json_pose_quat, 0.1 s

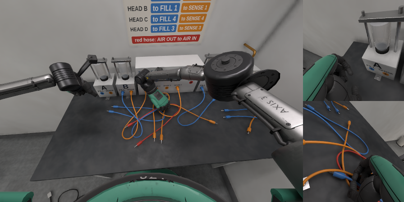R 467 -67 852, 12 -13 -98, -71 -70 0, 0, tips 18 39 106, 19 52 108, 6 43 67, -10 40 60, -21 40 54. L 462 293 977, 21 -16 -96, -58 -82 1, 14, tips 17 -27 107, 17 -67 108, 6 -44 74, -10 -40 66, -21 -39 59. Base. Head 0 47. Camera 109 0 1350, 63 0 -78, 0 -100 0
{"right": {"position": [0.467, -0.067, 0.852], "rotation": [0.037, 0.920, -0.383, 0.082], "gripper": 0.000, "thumb": [0.018, 0.039, 0.106], "index": [0.019, 0.052, 0.108], "middle": [0.006, 0.043, 0.067], "ring": [-0.010, 0.040, 0.060], "little": [-0.021, 0.040, 0.054]}, "left": {"position": [0.462, 0.293, 0.977], "rotation": [0.044, 0.944, -0.301, 0.127], "gripper": 0.014, "thumb": [0.017, -0.027, 0.107], "index": [0.017, -0.067, 0.108], "middle": [0.006, -0.044, 0.074], "ring": [-0.010, -0.040, 0.066], "little": [-0.021, -0.039, 0.059]}, "base": [0.000, 0.000, 0.000], "head": [0.001, 0.821]}

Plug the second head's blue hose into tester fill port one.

{"right": {"rotation": [0.037, 0.919, -0.383, 0.082], "thumb": [0.021, 0.062, 0.090], "index": [0.024, 0.031, 0.090], "middle": [0.006, 0.043, 0.064], "ring": [-0.010, 0.041, 0.057], "little": [-0.021, 0.040, 0.053]}, "left": {"thumb": [0.017, -0.026, 0.106], "index": [0.017, -0.067, 0.107]}}
